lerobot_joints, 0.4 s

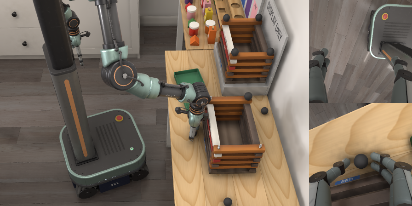R joints -14 36 77 39 -66 -62, 310 -485 822, 0 0 -100, 59 81 0, 42, tips 0 -30 145, 12 28 146, -12 29 147. L joints -41 8 68 13 -27 84, 0 300 677, 0 0 -100, 0 -100 0, 126, tips 0 75 145, 12 -74 147, -12 -74 147. Torso joints 916. Base. Camera -159 -1225 2044, 24 59 -77, 93 -36 1
{"right_j1.pos": -14.0, "right_j2.pos": 36.1, "right_j3.pos": 77.3, "right_j4.pos": 38.8, "right_j5.pos": -65.7, "right_j6.pos": -61.9, "right_grip.pos": 33, "right_thumb_x.pos": 0.0, "right_thumb_y.pos": -30.3, "right_thumb_z.pos": 145.2, "right_index_x.pos": 11.5, "right_index_y.pos": 28.5, "right_index_z.pos": 146.2, "right_middle_x.pos": -11.5, "right_middle_y.pos": 29.2, "right_middle_z.pos": 146.6, "left_j1.pos": -41.0, "left_j2.pos": 7.7, "left_j3.pos": 67.7, "left_j4.pos": 12.7, "left_j5.pos": -27.1, "left_j6.pos": 83.7, "left_grip.pos": 100, "left_thumb_x.pos": 0.0, "left_thumb_y.pos": 75.1, "left_thumb_z.pos": 145.4, "left_index_x.pos": 11.5, "left_index_y.pos": -74.1, "left_index_z.pos": 146.5, "left_middle_x.pos": -11.5, "left_middle_y.pos": -74.1, "left_middle_z.pos": 146.5, "t1.pos": 915.8, "forward.pos": 0.0, "left.pos": 0.0, "turn_left.pos": 0.0}

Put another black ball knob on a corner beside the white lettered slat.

{"right_j1.pos": -14.1, "right_j2.pos": 36.1, "right_j3.pos": 77.4, "right_j4.pos": 38.8, "right_j5.pos": -65.7, "right_j6.pos": -61.8, "right_grip.pos": 15, "right_thumb_x.pos": 0.0, "right_thumb_y.pos": -19.3, "right_thumb_z.pos": 145.2, "right_index_x.pos": 11.5, "right_index_y.pos": 17.5, "right_index_z.pos": 146.2, "right_middle_x.pos": -11.5, "right_middle_y.pos": 17.2, "right_middle_z.pos": 146.7, "left_j1.pos": -41.0, "left_j2.pos": 7.7, "left_j3.pos": 67.7, "left_j4.pos": 12.7, "left_j5.pos": -27.0, "left_j6.pos": 83.7, "left_grip.pos": 100, "left_thumb_x.pos": 0.0, "left_thumb_y.pos": 75.2, "left_thumb_z.pos": 145.4, "left_index_x.pos": 11.5, "left_index_y.pos": -74.1, "left_index_z.pos": 146.5, "left_middle_x.pos": -11.5, "left_middle_y.pos": -74.1, "left_middle_z.pos": 146.5, "t1.pos": 915.8, "forward.pos": 0.1, "left.pos": 0.1, "turn_left.pos": 0.0}
